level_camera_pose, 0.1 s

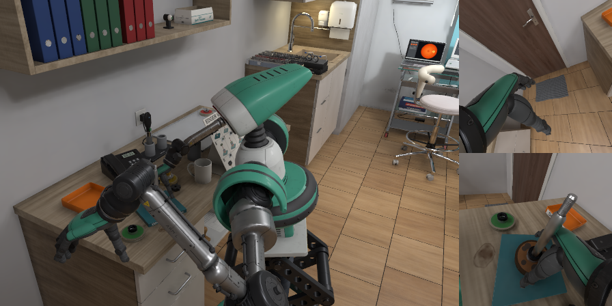R -266 852 1250, 7 94 -34, -98 0 -20, 96, tips 15 -12 123, 24 105 124, 7 106 125, -10 40 66, -21 39 60. L -257 541 586, 0 100 0, 99 0 -15, 96, tips 15 12 123, 21 -106 124, 4 -106 125, -13 -107 122, -28 -104 102. Base. Camera 914, 1 46 89, 100 -3 0
R433713563507594466402500480096t500500500i500500500m500500500r500500500l500500500 L436635396500600500599500485096t500500500i500500500m500500500r500500500l500500500 B500500500

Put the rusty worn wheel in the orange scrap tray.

R434716562507594466402500480096
